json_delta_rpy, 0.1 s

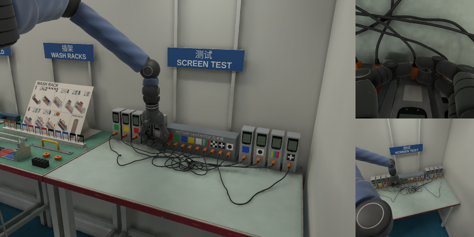R 623 -634 37, 12 -6 -99, 47 88 0, 5, tips 0 -15 158, 15 10 159, -15 13 160. Base. Camera -601 -590 543, 95 -12 -30, -12 -99 2

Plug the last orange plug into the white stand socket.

{"arm": {"position": {"x": 2.1, "y": -1.6, "z": -0.1}, "grip": 0.00}}
